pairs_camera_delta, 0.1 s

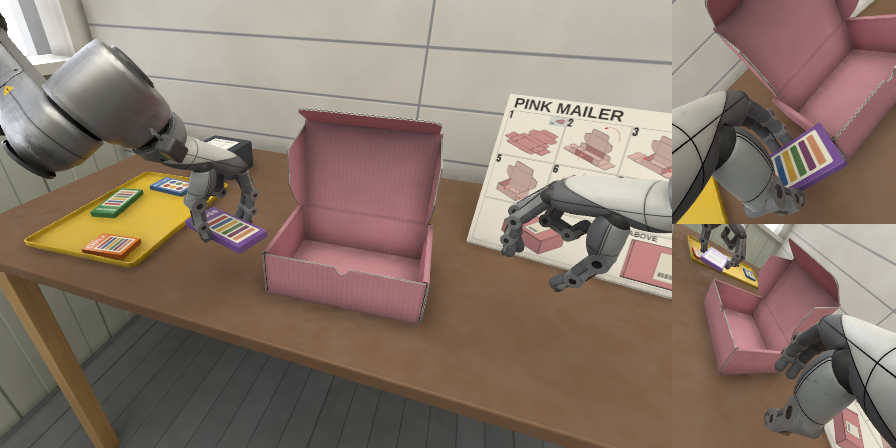R 240 45 435, -18 71 68, -54 -65 53, 44, tips 14 21 134, 26 81 135, 7 81 136, -11 43 71. L -164 -1 548, -3 85 52, -56 42 -71, 50, tips 13 -16 134, 26 -83 136, 7 -83 135, -11 -47 60. Base. Camera 411, 3 -85 -52

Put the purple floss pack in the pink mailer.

R: position x=+1 y=+0 z=+0 grip=+1 thumb thumb_x=+0 thumb_y=+0 thumb_z=+0 index index_x=+0 index_y=-1 index_z=+0 middle middle_x=+0 middle_y=+0 middle_z=-1 ring ring_x=+0 ring_y=+0 ring_z=+0 | L: position x=+51 y=+11 z=-14 rotation rx=+0.3 ry=-6.4 rz=-3.1 grip=-15 thumb thumb_x=+1 thumb_y=-20 thumb_z=-3 index index_x=-1 index_y=+10 index_z=-1 middle middle_x=+0 middle_y=+10 middle_z=-2 ring ring_x=+0 ring_y=+0 ring_z=+0 | base forward=+0 left=+0 turn_left=+0.0
